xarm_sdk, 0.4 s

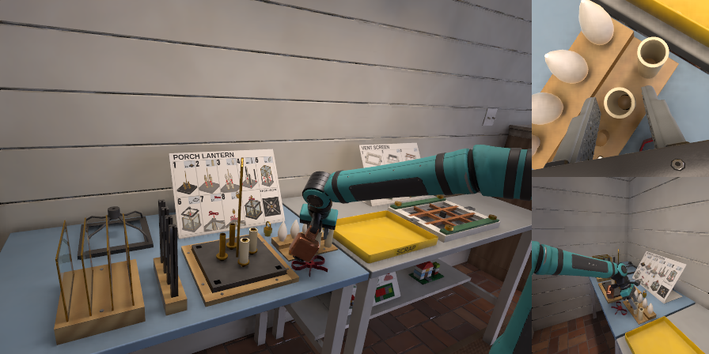R 618 -43 66, 25 -43 -87, -87 -50 0, 41. Base. Camera 78 728 555, 69 -65 -31, -67 -74 7
arm.set_servo_cartesian([618.2, -43.4, 65.9, 179.9, -29.8, -60.1])
arm.set_gripper_position(316)
base.move(0.0, 0.0, 0.0)

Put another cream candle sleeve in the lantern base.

arm.set_servo_cartesian([620.0, -47.0, 59.2, 180.0, -29.8, -60.0])
arm.set_gripper_position(162)
base.move(0.0, -0.2, 0.0)
